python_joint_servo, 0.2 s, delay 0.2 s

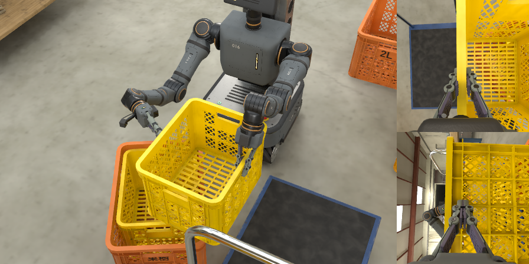R joints 50 7 78 78 -69 -139, 700 -66 578, 48 88 -2, -1 -1 -100, 0. L joints 88 4 46 1 -109 -4, 721 256 588, 42 1 -91, -1 -100 -2, 11. Torso joints 59. Camera 1567 605 1737, -59 -35 -73, -47 88 -4
right.servo_j([0.866, 0.124, 1.360, 1.360, -1.213, -2.424])
right.gripper.move(0.000)
left.servo_j([1.528, 0.067, 0.805, 0.022, -1.895, -0.072])
left.gripper.move(0.011)
torso.move(0.059)

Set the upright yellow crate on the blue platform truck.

right.servo_j([0.943, -0.141, 1.253, 1.203, -1.241, -2.443])
left.servo_j([1.581, 0.258, 0.734, 0.121, -1.885, -0.212])
left.gripper.move(0.000)
